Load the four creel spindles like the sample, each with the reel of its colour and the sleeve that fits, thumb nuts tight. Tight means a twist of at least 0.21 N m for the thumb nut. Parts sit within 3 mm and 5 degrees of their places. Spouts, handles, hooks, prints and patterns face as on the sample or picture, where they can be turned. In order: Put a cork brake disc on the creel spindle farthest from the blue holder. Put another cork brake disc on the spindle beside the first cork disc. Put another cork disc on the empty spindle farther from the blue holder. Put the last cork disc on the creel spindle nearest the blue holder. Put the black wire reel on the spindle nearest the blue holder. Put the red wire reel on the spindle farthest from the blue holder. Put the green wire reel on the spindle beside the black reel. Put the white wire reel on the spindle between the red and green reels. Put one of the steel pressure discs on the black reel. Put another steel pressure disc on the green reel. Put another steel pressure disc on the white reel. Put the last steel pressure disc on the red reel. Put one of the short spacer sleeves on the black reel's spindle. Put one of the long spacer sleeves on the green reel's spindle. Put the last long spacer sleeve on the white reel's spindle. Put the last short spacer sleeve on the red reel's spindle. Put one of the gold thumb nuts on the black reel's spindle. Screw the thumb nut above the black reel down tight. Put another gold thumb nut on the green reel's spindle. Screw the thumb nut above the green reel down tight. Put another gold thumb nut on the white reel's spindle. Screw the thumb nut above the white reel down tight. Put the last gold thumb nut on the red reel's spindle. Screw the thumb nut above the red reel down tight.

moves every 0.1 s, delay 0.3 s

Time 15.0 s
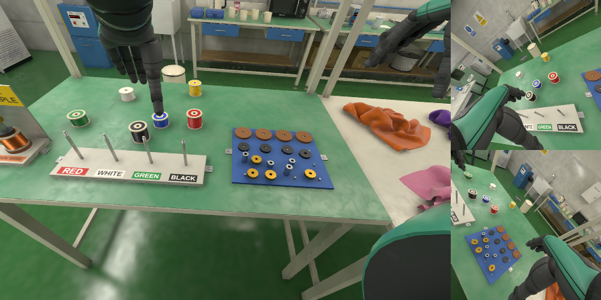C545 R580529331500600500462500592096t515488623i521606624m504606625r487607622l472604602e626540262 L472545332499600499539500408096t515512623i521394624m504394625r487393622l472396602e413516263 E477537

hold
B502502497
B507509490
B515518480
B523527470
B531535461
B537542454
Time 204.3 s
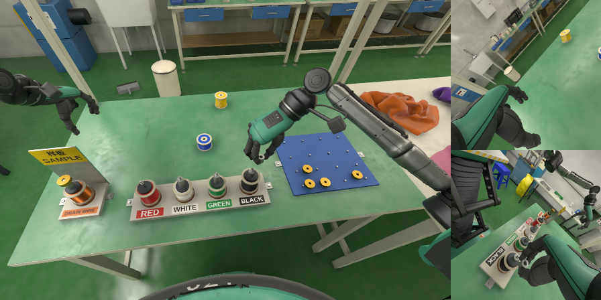C551 R526603329501600500404501471010t515535624i524560626m506560625r490543556l478542551e601574279 L400600359499600500483500401075t515498625i523409625m507409625r490460566l478461559e387560252 E492549

R441494489501511500500
R440495489501510501500
R440495490500510501500
R440497490500510500500
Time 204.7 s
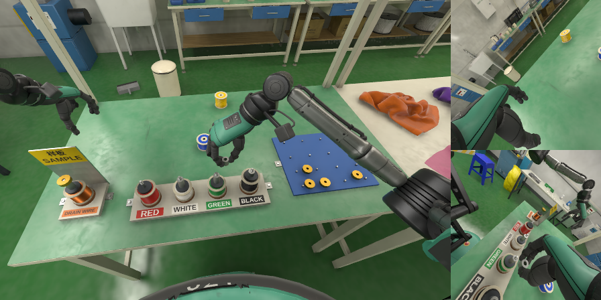C551 R502600325501600500401501486010t515535624i524560626m506560625r490543556l478542551e589578285 L400600359499600500483500401075t515498625i523409625m507409625r490460566l478461559e387560252 E492549

R441499490500509500500
R441501489501508501500
R443505490501508501500
R448510491501507500500
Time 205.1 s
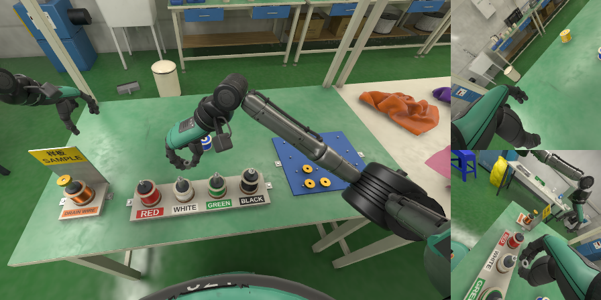C551 R475599321501600500400501501010t515535624i524560626m506560625r490543556l478542551e567581292 L400600359499600500483500401075t515498625i523409625m507409625r490460566l478461559e387560252 E492549

R462517493500505500500
R477520496500504500500
R491516498
hold
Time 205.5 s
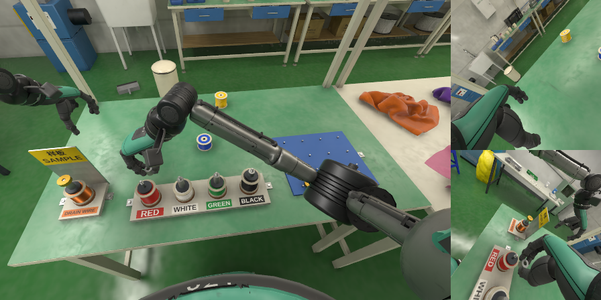C551 R455600317500600500401500511010t515535624i524560626m506560625r490543556l478542551e554581292 L400600359499600500483500401075t515498625i523409625m507409625r490460566l478461559e387560252 E492549

hold
hold
R500500500
R500501500
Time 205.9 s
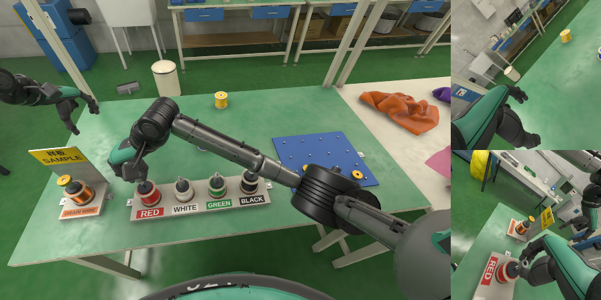C551 R449606316500600500401500514010t515535624i524560626m506560625r490543556l478542551e549582291 L400600359499600500483500401075t515498625i523409625m507409625r490460566l478461559e387560252 E492549

R501503500
R502504500
R501504501
R500504501500501500500
R500506500500504500500
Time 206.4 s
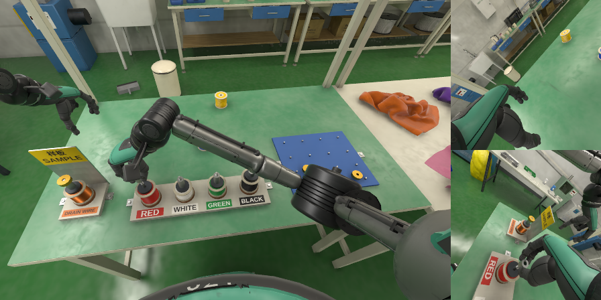C551 R449606316500600500401500514010t515535624i524560626m506560625r490543556l478542551e550582291 L400600359499600500483500401075t515498625i523409625m507409625r490460566l478461559e387560252 E492549

R500507499500509500500
R500507499500515500500
R500506499500519500500t500511497
R500506499500520500500
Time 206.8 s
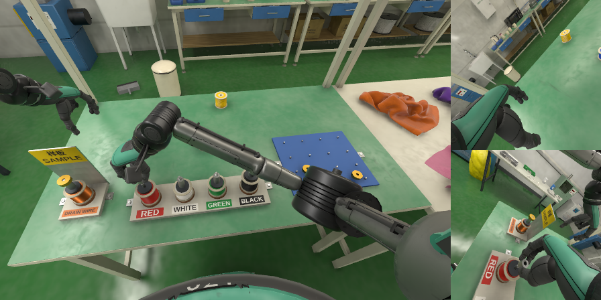C551 R449608316500600500401500516010t515535624i524560626m506560625r490543556l478542551e550583290 L400600359499600500483500401075t515498625i523409625m507409625r490460566l478461559e387560252 E492549

R500506500501519500500
R500508500501516500500
R500508499500511500500
R500508500
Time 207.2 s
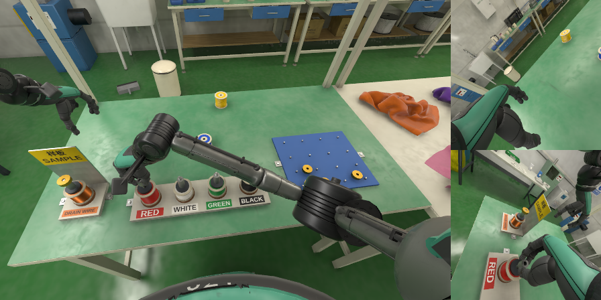C551 R449612316500600500409500542010t515535625i524560626m506560625r490543556l478542551e550587285 L400600359499600500483500401075t515498625i523409625m507409625r490460566l478461559e387560252 E492549

R500506500
hold
hold
hold
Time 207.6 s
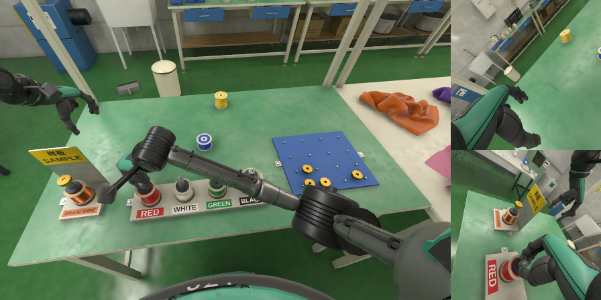C551 R449614316500600500415500553010t515535625i524560626m506560625r490543556l478542551e549588284 L400600359499600500483500401075t515498625i523409625m507409625r490460566l478461559e387560252 E492549

Rt501506498i499497499m500497499
Rt501500500i500499500m500499500
Rt500499500i500501500m500501500
Rt500499500i500502500m500502500
Rt500498500i500503500m500503500
Rt500498500i500503500m500503500
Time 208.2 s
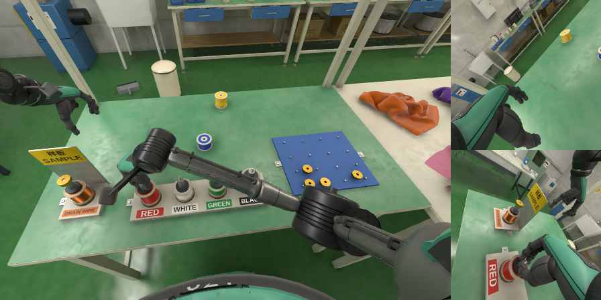C551 R449615316500600500415500553012t515533625i524560626m506560626r490543556l478542551e549588283 L400600359499600500483500401075t515498625i523409625m507409625r490460566l478461559e387560252 E492549

Rt500492500i500508500m500508500r500499504l500499503
Rt500488500i500512500m500513500
Rt500487500i499512500m500512500r500498507l501498506
Rl500499503
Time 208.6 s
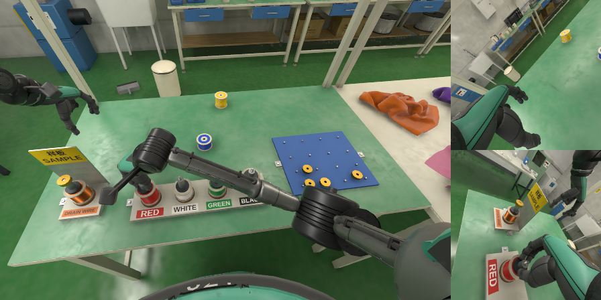C551 R449615316500600500415500553017t515531625i524563626m506563625r490543556l478542551e549588283 L400600359499600500483500401075t515498625i523409625m507409625r490460566l478461559e387560252 E492549

Rr500500503l500500503
Rr500500502l500500502
Rr500500502
hold
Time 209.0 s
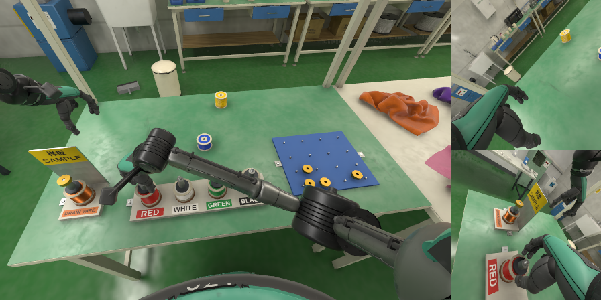C551 R449615316500600500415500553043t515518625i523576626m506576625r490541563l478540556e549588283 L400600359499600500483500401075t515498625i523409625m507409625r490460566l478461559e387560252 E492549

R502490500r500500502l501500501
R504473501
R514462503500501500500
R529464506l500499501
R544475509
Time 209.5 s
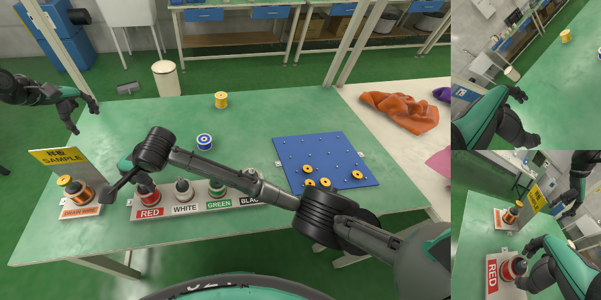C551 R449613316500600500415500553044t515517625i523576626m506576625r490541565l478540558e550588283 L400600359499600500483500401075t515498625i523409625m507409625r490460566l478461559e387560252 E492549

R552485511
R556493512500501500500
R557497512
R557500512500501499500
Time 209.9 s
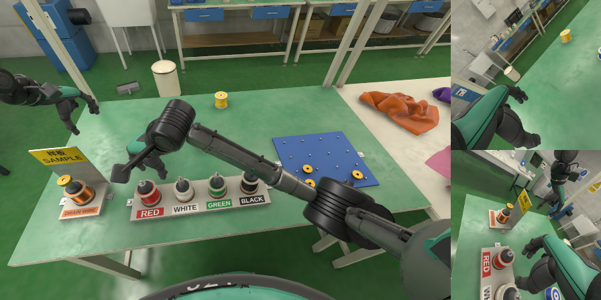C551 R462600318500600500416500554044t515517625i523576626m506576625r490541566l478539560e556586286 L400600359500600500483500401075t515498625i523409625m507409625r490460566l478461559e387560252 E492549

R557501512499501499500
R557503512
R557504512499501500500
R556505512500501500500
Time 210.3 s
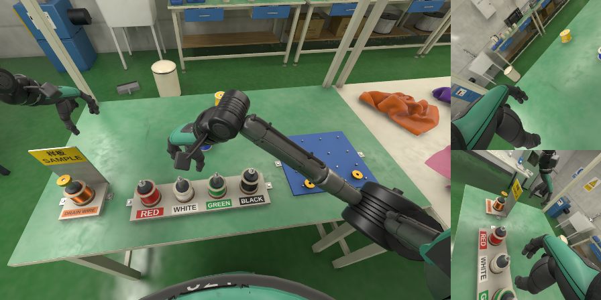C551 R484599323500600501416499555044t515517625i523576626m506576625r490541566l478539560e574586283 L400600359500600500483500401075t515498625i523409625m507409625r490460566l478461559e387560252 E492549

R556506512
R556507512500501499500
R556507512500502499500
R556508512
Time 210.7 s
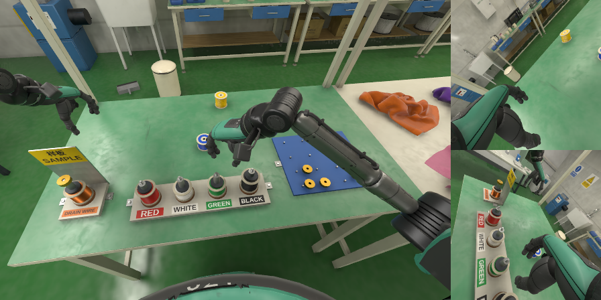C551 R507601328499600500417499556044t515517625i523576626m506576625r490541566l478539560e593583276 L400600359500600500483500401075t515498625i523409625m507409625r490460566l478461559e387560252 E492549

R556509512500501500500
R556510511499501500500
R555511511
R555513512500502500500
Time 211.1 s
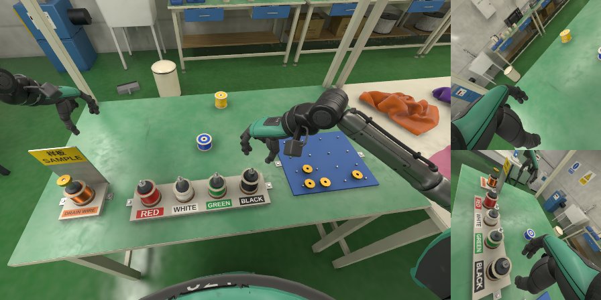C551 R529604333500600500418500557044t515517625i523576626m506576625r490541566l478539560e609575266 L400600359500600500483500401075t515498625i523409625m507409625r490460566l478461559e387560252 E492549

R554516512
R552521511
R549526510500501499500
R542533509
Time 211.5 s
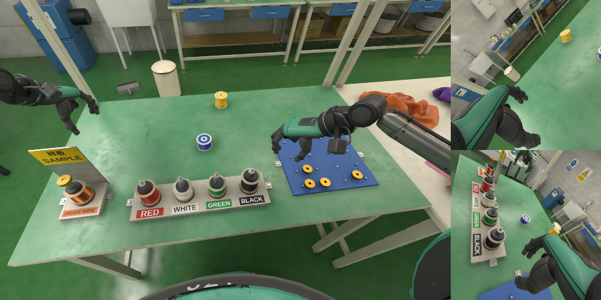C551 R551608337499600500419499559044t515517625i523576626m506576625r490541566l478539560e620565257 L400600359500600500483500401075t515498625i523409625m507409625r490460566l478461559e387560252 E492549

R532540507
R519541503
R508535501
R502525500
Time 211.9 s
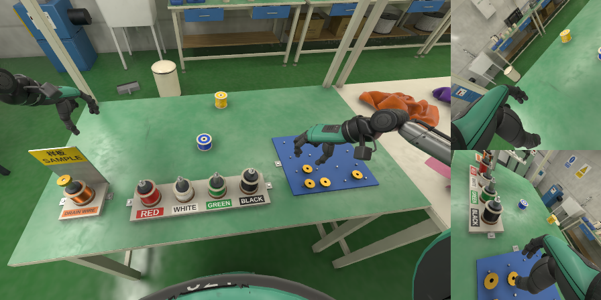C551 R571622341500600500419500559044t515517625i523576626m506576625r490541566l478539560e623562252 L400600359499600500483500401075t515498625i523409625m507409625r490460566l478461559e387560252 E492549

R500517500
R500510500
hold
R500501500500501500500
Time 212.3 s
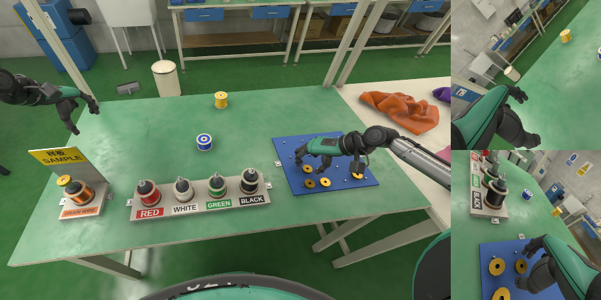C551 R574633341500600500419500559044t515517625i523576626m506576625r490541566l478539560e620568252 L400600359499600500483500401075t515498625i523409625m507409625r490460566l478461559e387560252 E492549

hold
hold
R500499500t500504500i500496500m500497500
Rt500507500i500494500m500495500
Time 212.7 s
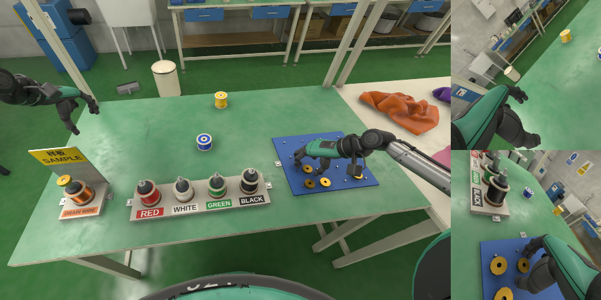C551 R573635341500600500420500560044t515517625i523576626m506576625r490541566l478539560e619568252 L400600359499600500483500401075t515498625i523409625m507409625r490460566l478461559e387560252 E492549

Rm500495500
Rt500507500i500494500m500495500
Rt500506500i500494500m500495500
Rt500506500i500494500m500495500
Rt500502500i500499500m500495500
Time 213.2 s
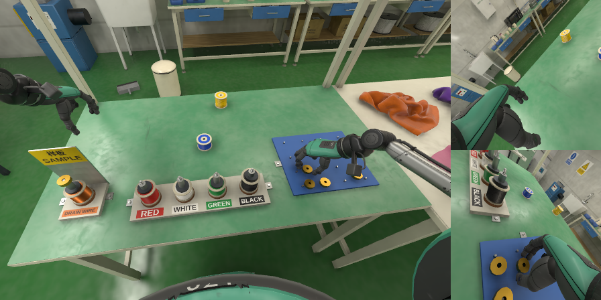C551 R573635341500600500420500560032t515524625i523570626m506571625r490541566l478539560e619568252 L400600359499600500483500401075t515498625i523409625m507409625r490460566l478461559e387560252 E492549

Rt501503499i500497499m500499500
Rt501510497i500494498m500497498r500500499l501500499
Rt502517495i499491497m500495497r500500497l501500497
R500498500t502521494i499490498m500492497
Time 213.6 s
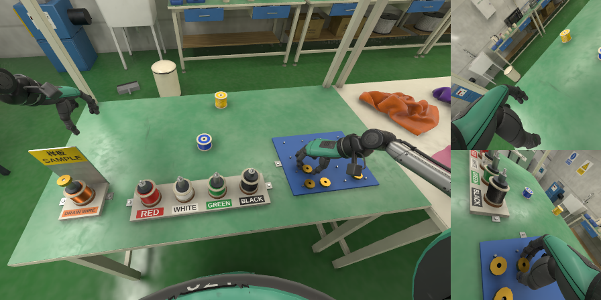C551 R573634342500600500420500560027t514525626i524568626m506567626r490541566l478539560e619568252 L400600359499600500483500401075t515498625i523409625m507409625r490460566l478461559e387560252 E492549

R499490500500498500500i498490497r500500497
R498480499500496500500r500500497l501501497
R491471497501490500500t502518495i498489497m499492497
R482467494500485500500r500500497
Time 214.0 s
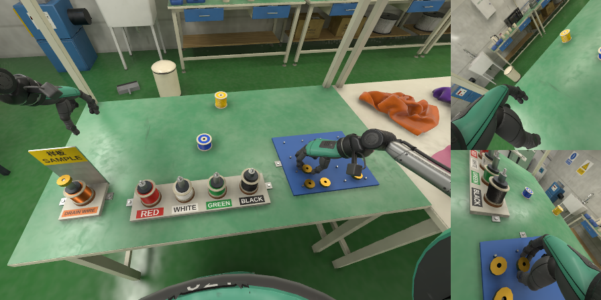C551 R573634341500600500420500560024t515528624i524567626m507567625r490541563l479539557e619568252 L400600359499600500483500401075t515498625i523409625m507409625r490460566l478461559e387560252 E492549

R474469492500481500500r500500497l500500498
R471475491500480500500
R470481490500479501500r500501497l500500498
R471483491499479501500
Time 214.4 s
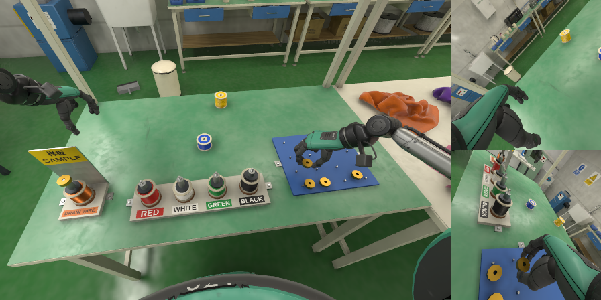C551 R569623340500600500412500547024t515527625i524567626m506566625r490541560l479540554e621565253 L400600359499600500483500401075t515498625i523409625m507409625r490460566l478461559e387560252 E492549

R472484491499479500500
R472485491500479500500r500501499l500501499
R471485491500479500500
R471486491500480501500
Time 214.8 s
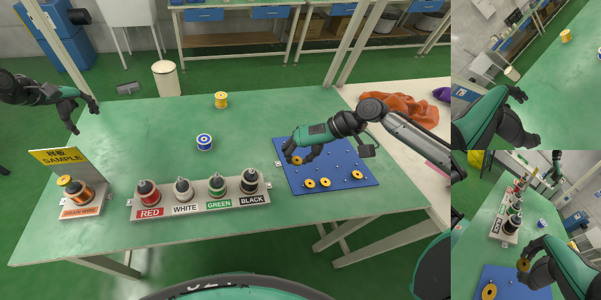C551 R557615336500600500402500520024t515527625i524567626m506566625r490541557l479540552e618566259 L400600359499600500483500401075t515498625i523409625m507409625r490460566l478461559e387560252 E492549

R471486491500480501500r499501499l500501499
R471487490500480500500
R469487490500479500500
R467488490500479500500
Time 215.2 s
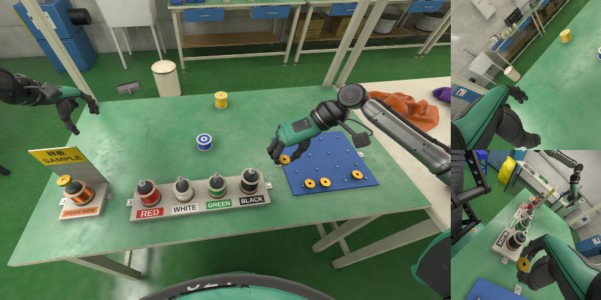C551 R545610333500600500400500491024t515527625i524567626m506566625r490542557l478541551e613570267 L400600359499600500483500401075t515498625i523409625m507409625r490460566l478461559e387560252 E492549

R466490490499481500500
R467493490499483500500
R474501491500486500500
R482508494500490501500
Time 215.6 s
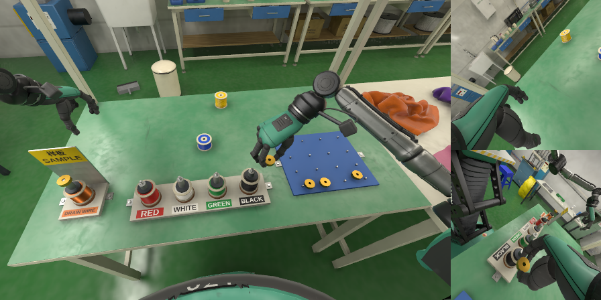C551 R533605329500600501407500463024t515527625i524567626m506566625r490543556l478542551e605573276 L400600359499600500483500401075t515498625i523409625m507409625r490460566l478461559e387560252 E492549

R492508497500495501500
R497504499
R500500499
hold
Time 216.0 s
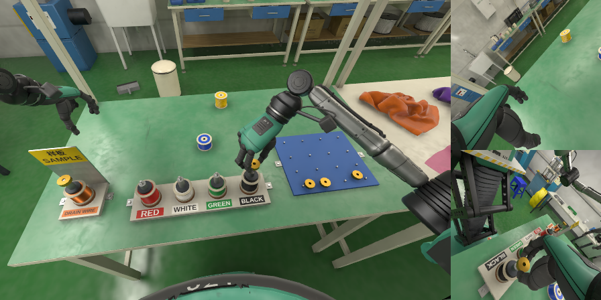C551 R523606326500600500415500447024t515527625i524567626m506566625r490543556l478542551e596576282 L400600359499600500483500401075t515498625i523409625m507409625r490460566l478461559e387560252 E492549

Rt501519495
hold
hold
R501502500
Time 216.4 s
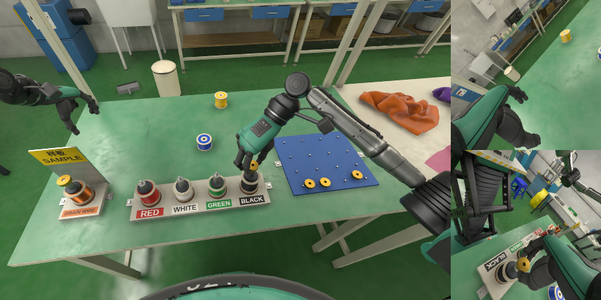C551 R523606326500600500415500447024t515527625i524567626m506566625r490543556l478542551e596576282 L400600359499600500483500401075t515498625i523409625m507409625r490460566l478461559e387560252 E492549

R502503500
R501504500
R499504501
R499506500
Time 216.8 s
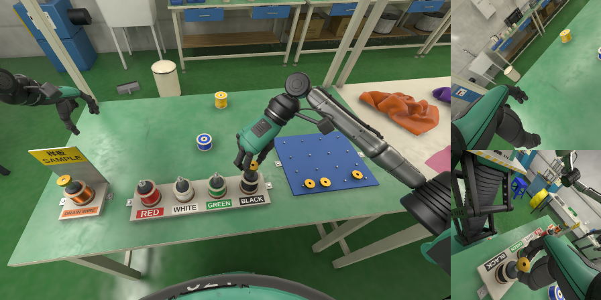C551 R523607326500600500415500447024t514527625i524567626m506566625r490543556l478542551e596576282 L400600359499600500483500401075t515498625i523409625m507409625r490460566l478461559e387560252 E492549

R500507500
hold
hold
R500500500
